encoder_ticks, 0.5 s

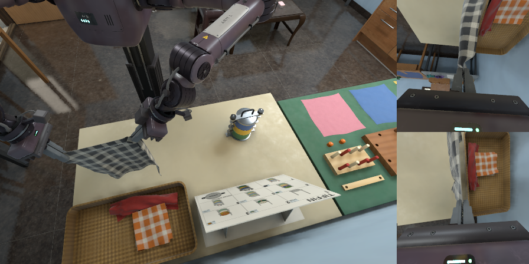R joints 94 22 -91 78 -72 10 36, 570 -9 322, 8 33 -94, 92 34 19, 2. L joints 112 75 -115 113 -45 24 -113, 496 199 352, 24 -64 -73, 94 35 0, 2. Torso joints 845. Base. Camera 746 410 844, -50 -5 -86, -11 99 1
3114,2303,1016,2936,1224,2162,2455,2,3323,2900,735,3336,1537,2321,765,2,845,0,0,2048

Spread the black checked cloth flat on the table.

3176,2280,965,2945,1224,2169,2495,0,3310,2912,731,3324,1560,2338,748,0,843,0,0,2048
